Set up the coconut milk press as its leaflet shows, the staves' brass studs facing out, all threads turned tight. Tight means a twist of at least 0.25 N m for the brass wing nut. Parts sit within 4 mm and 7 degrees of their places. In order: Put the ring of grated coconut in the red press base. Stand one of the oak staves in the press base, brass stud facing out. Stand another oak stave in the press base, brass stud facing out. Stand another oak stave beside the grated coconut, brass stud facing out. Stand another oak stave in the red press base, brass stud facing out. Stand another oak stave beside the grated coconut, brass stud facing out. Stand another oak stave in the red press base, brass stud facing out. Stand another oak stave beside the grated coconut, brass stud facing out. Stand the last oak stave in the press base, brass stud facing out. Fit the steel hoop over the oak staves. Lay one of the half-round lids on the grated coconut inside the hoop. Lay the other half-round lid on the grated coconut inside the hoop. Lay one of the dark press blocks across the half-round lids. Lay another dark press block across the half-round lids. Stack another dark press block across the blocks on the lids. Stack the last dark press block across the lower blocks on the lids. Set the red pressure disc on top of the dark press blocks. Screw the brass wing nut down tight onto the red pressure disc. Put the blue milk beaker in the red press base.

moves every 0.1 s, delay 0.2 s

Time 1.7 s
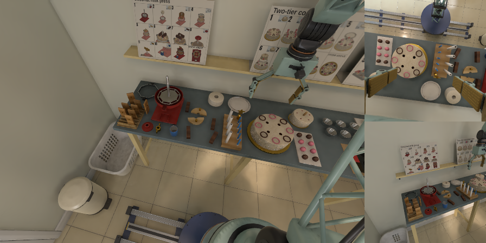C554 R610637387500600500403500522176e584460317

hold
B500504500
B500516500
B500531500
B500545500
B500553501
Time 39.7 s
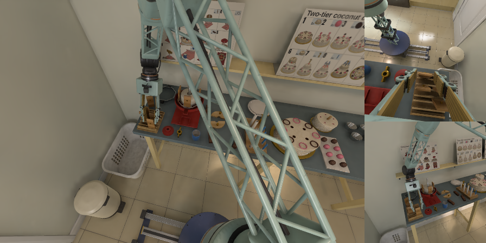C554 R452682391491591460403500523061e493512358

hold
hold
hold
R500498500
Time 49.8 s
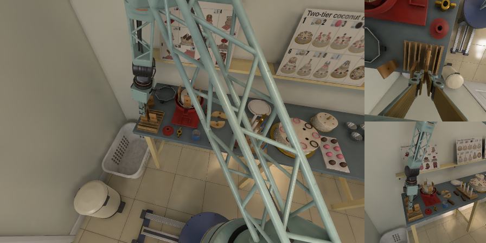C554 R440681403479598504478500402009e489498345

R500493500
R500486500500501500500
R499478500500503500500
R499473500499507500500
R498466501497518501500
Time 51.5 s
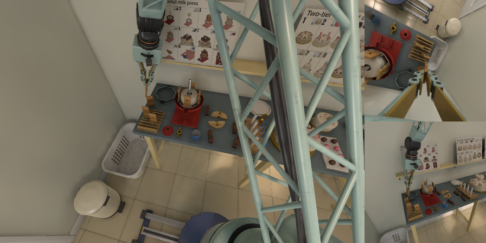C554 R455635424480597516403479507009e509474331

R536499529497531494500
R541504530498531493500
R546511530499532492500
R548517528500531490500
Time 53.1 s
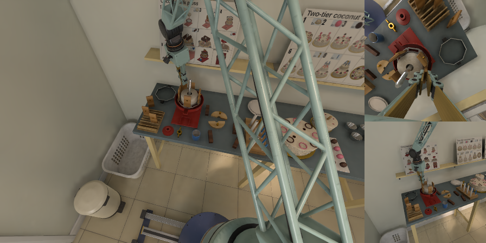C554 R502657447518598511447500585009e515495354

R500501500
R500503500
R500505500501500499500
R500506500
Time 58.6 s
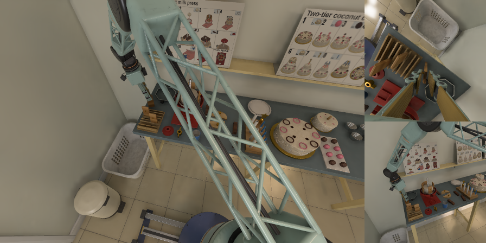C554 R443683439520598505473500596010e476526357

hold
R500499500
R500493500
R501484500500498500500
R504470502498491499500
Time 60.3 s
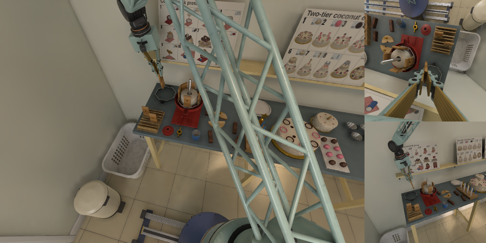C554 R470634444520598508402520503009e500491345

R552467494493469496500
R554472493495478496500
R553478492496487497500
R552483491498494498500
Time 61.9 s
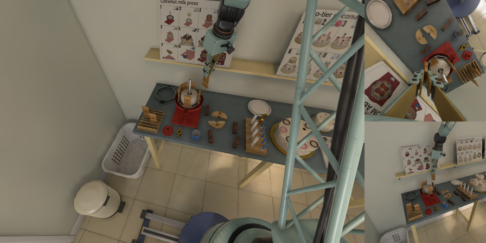C554 R535639439489598517415500447009e548475342

R483529505
R487523501
R490517498
R494509497
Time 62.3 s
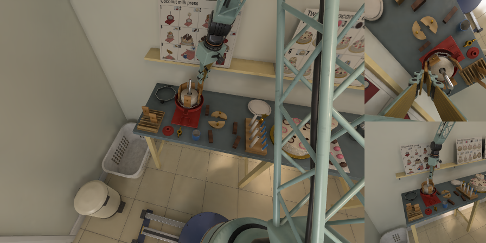C554 R529653442489598517415500447009e544483349

R497504499
hold
hold
hold
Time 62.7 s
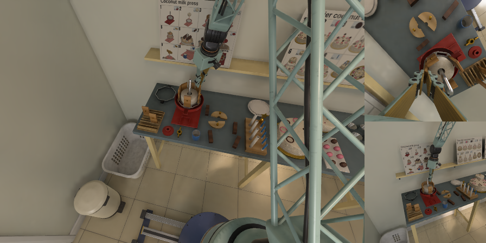C554 R526657442489598518415500447009e543484350

R500501500
R500503500
R500505500
R500506500
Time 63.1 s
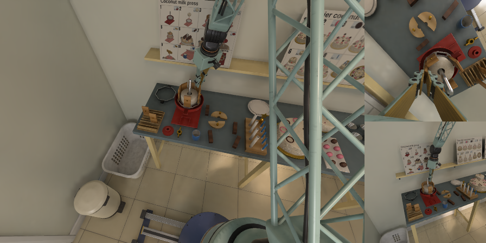C554 R526657442489598518415500447009e543484351

R500506500
R500505500
R500505500
R500505500
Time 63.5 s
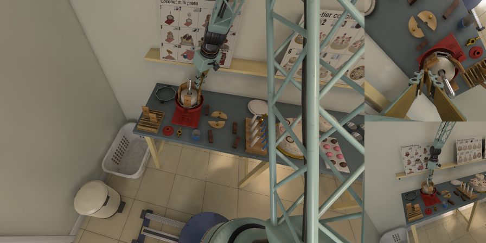C554 R526660442489598518415500447009e543486352

R500506500
R500505500
hold
R500501500
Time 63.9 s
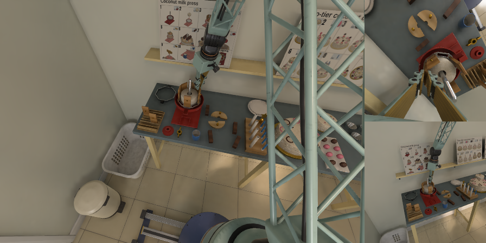C554 R526662442489598518415500447009e543487353

hold
hold
R500501500500500500513
hold
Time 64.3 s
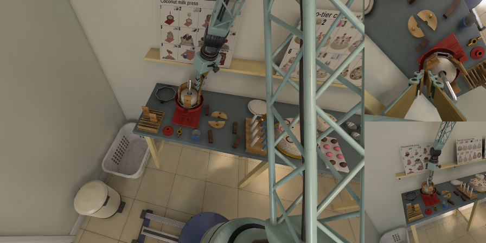C554 R526662442489598518415500447009e543487353

hold
hold
R501497499
R501490498
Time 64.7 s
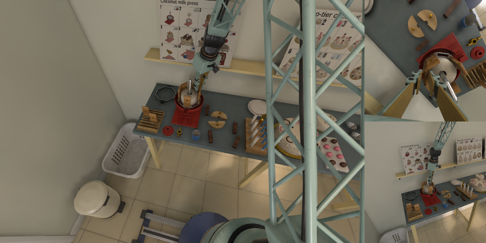C554 R526662442489598518415500447022e543487353

R502482497
R503473495
R501464494499500500500
R495454493498500500500
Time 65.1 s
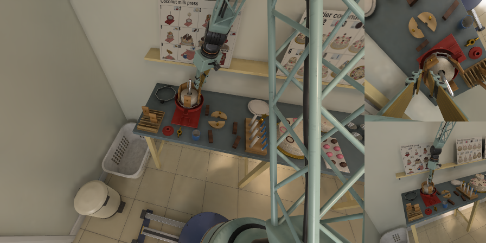C554 R527655440489598518415500447022e543483349

R486450492497500499500
R475457490496499497500
R463470488496495496500
R449485486496489496500
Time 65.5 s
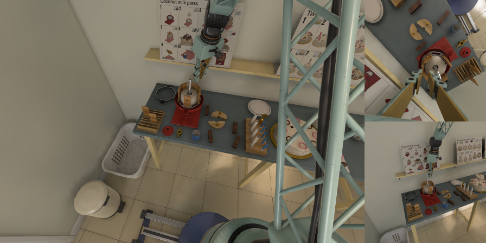C554 R522636437490598516415500447022e541473338

R441497484496484496503
R439508483497482496500
R441516484497482497500
R443522483497482497500
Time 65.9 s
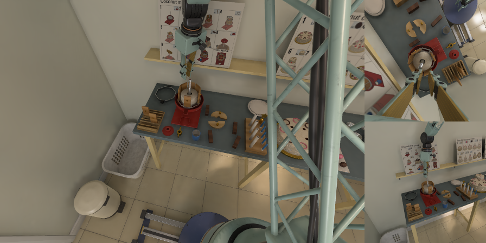C554 R500634430495599510427503431025e527473335

R443525485498483498500
R444528485498483499500
R446530484498484499500
R448533485498484500500
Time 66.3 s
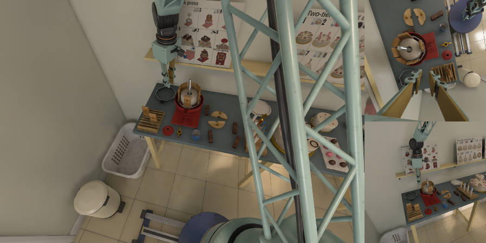C554 R476644424498600505447503415025e511480338

R448534485498485500500
R450536486498486500500
R452537487498487500500
R459535489499490501500
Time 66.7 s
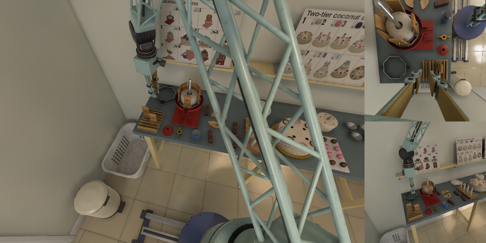C554 R454658418500600501467501406025e495491342

R470531493500493501500
R485523496
R495515499
R500506500
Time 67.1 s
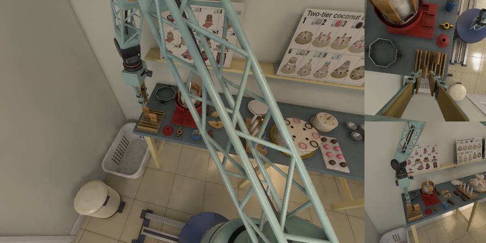C554 R441671414502600500478500402025e484501345

hold
R500500500
hold
hold
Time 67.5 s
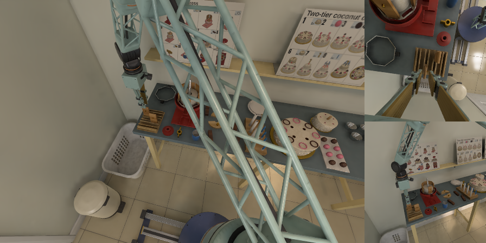C554 R441673414500600500478500403025e484502345

R500504500
R500508500
R500514500
R501516500
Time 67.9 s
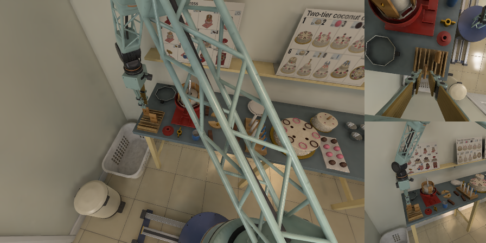C554 R441674414500600500478500403025e483503346

R500516500
R500514501
R500508500
R500503500500500500475
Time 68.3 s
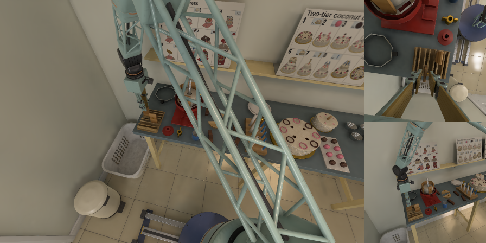C554 R441681414500600500478500403025e482507348

hold
R500500500
hold
hold
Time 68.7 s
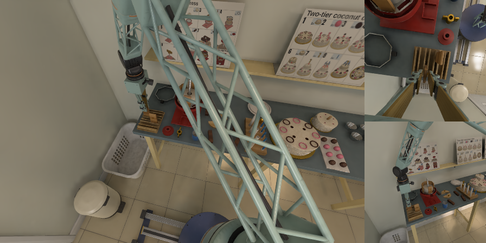C554 R441681414500600500478500403009e482507349

hold
R500499500
R500494500
R500487500
R501480500
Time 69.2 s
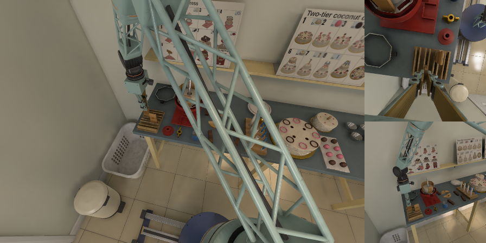C554 R441681414500600500478500403009e482507348

R504475501
R515472505499502500500
R529471508499506500500
R543472511499512501500
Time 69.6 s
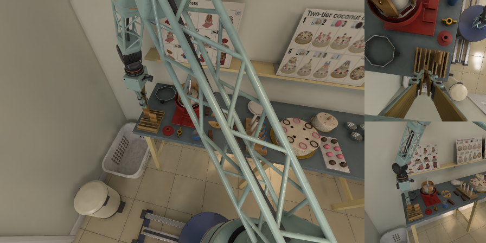C554 R442672414500600501477501403009e486500345

R551474511499518501500
R555477510499523500500
R556479508499526499500
R557480506499528498500
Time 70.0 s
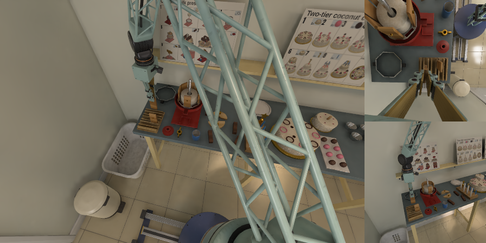C554 R460661419498600500458499409009e501491345

R556482507499528498500
R553488508499526498500
R547494510499522498500
R534502509499514497500
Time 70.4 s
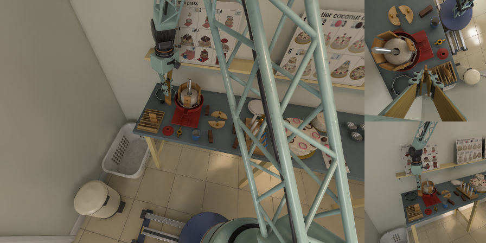C554 R484653421498600500426498433009e516484344

R521508507500507498500
R510512505
R506512503
R503508502
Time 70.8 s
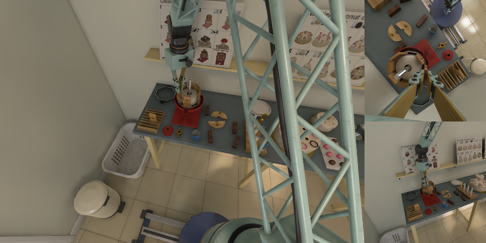C554 R497654425499600499415499447009e521485347

hold
hold
hold
hold
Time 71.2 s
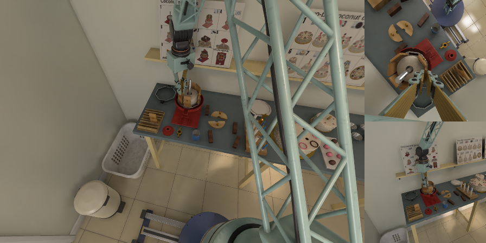C554 R498657426499600500415499447009e521486348

R500502500500500499500
R500504500
R499505500
R500505500
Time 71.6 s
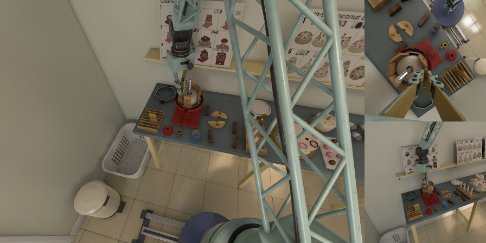C554 R498658425500600500415500447009e521487348

R500506500
R500507500
R500506500
R500505500
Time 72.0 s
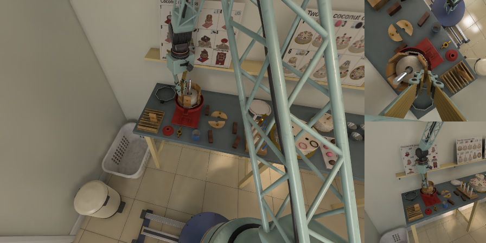C554 R498660425500600500415500447009e520488349

R500506500
hold
R500502500
hold
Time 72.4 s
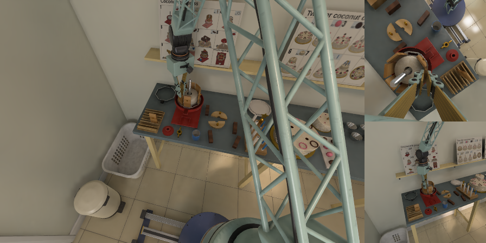C554 R498662425500600500415500447009e520489350

hold
R500500500
hold
hold
hold
R500500500500500500513
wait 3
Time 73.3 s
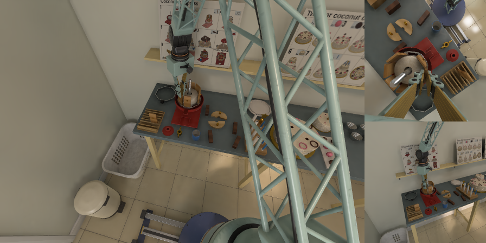C554 R498662425500600500415500447016e520489350

R500499500
R500493500
R501486500
R500481500
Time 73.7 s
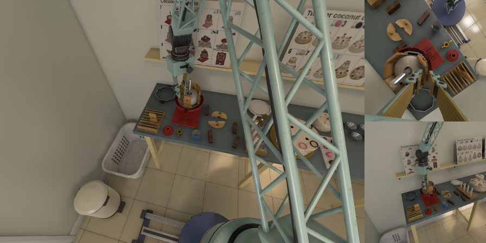C554 R498661425500600500415500447022e520488350

R497482499500499500500
R487485494499495498500
R475488488498490496503
R460494481497479492500
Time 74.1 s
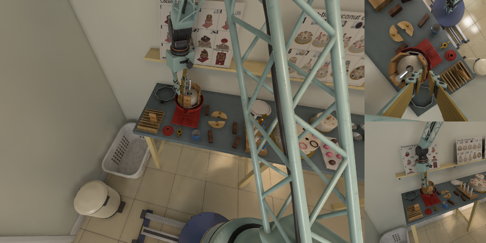C554 R496654424501600500417501445022e519484346

R450502475495470490500
R445513471494467490500
R446522470493470492500
R448527471494476495500
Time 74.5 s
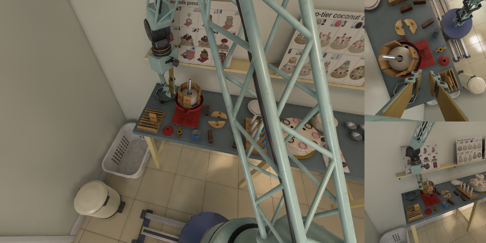C554 R477654415514599497443505418025e502487342

R450529472495481497500
R457527476497486500500
R465524481498490501500
R481518489498494502500
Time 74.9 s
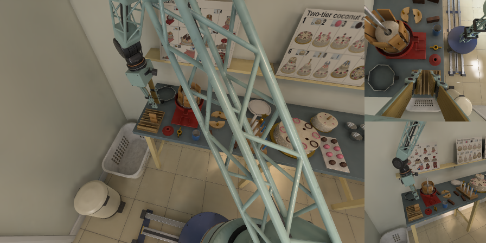C554 R457666403522598495471502404025e483497340

R493514495
R501509499
hold
hold
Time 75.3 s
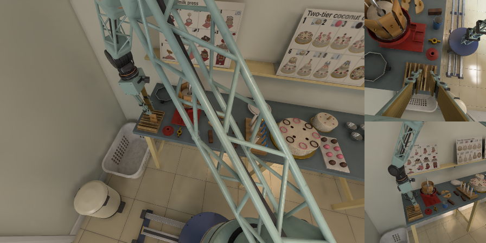C554 R451672400521598495476500403025e478501341

hold
hold
hold
hold
R499500501
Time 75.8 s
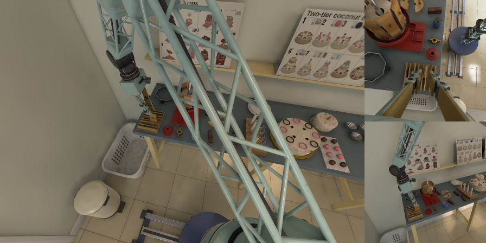C554 R452672400520598495476500403025e479500341

hold
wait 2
R501505499500499500500
R502510499
R503515499501499500500
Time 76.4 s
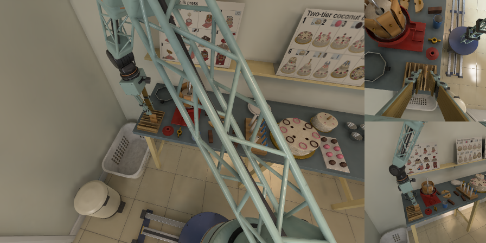C554 R451672401520598495476500403025e479501341

R504516499501499500500
R504516499
R503514500
R502509499
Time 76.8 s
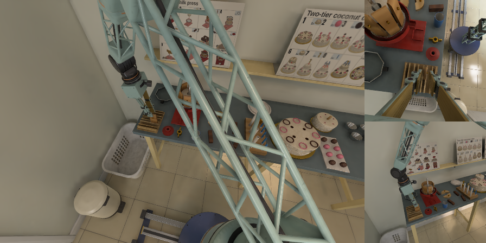C554 R453678400520598496477500403025e478504343

R501503499500500500475
R500500500
hold
hold
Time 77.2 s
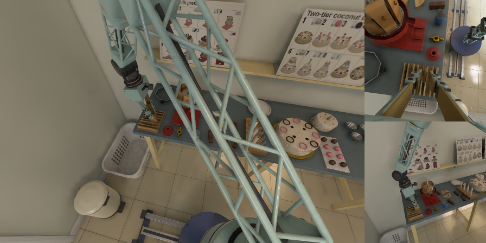C554 R453681400521598496477500403024e477505344

hold
hold
R500499500
R500493500
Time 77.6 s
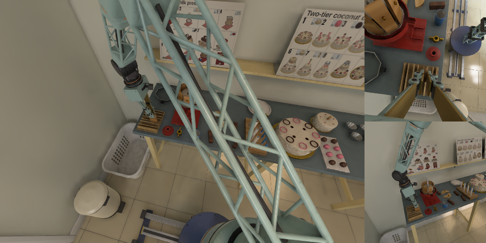C554 R453681400521598496477500403009e477505344

R500486500
R501480500
R504477498500499500500
R516475494500497500500
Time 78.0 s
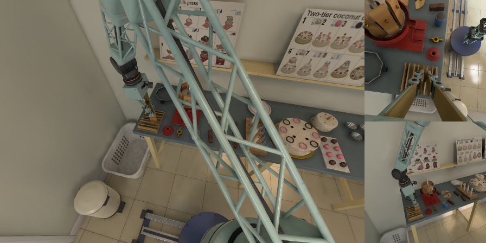C554 R453676400520598496477501403009e479502342

R529473490500493500500
R544476488500485501500
R553479489499479501500
R557481494498476500500
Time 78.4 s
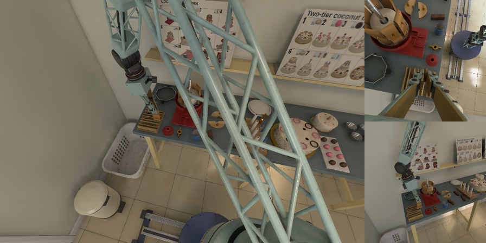C554 R465666396519598500489502401009e488489336

R558482501497475498500
R557482508498476497500
R557481514498478497500
R555480521499480497500
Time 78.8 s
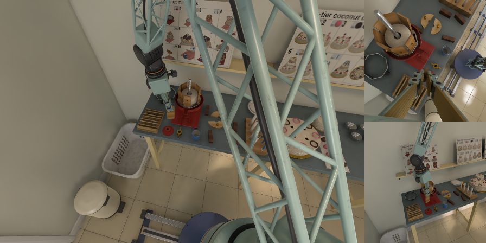C554 R489658396517598504525500403009e504478332

R552481526500483497500
R548483530501487498500
R542487532501490498500
R532496531502495498500
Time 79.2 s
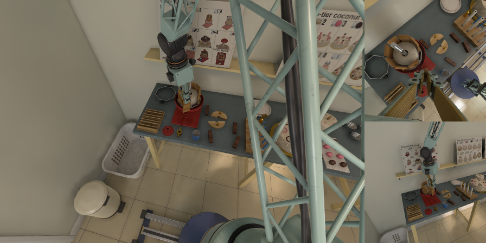C554 R510650406517598508549499413009e519472333

R521504526
R510511521
R502516516
R497517512502500499500
